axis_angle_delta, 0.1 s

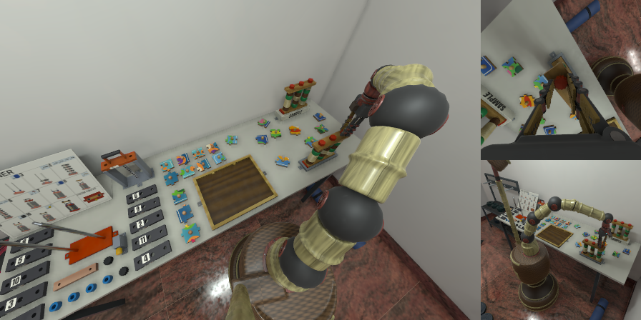R 544 -454 219, -1 0 -100, -97 25 0, 30. Base. Head -9 56. Camera 47 175 824, 55 -9 -83, -16 -99 0

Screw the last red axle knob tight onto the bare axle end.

position: -0.1 0.0 0.0; rotation: 0.00 -0.01 -1.00 28.5; gripper: 2.0
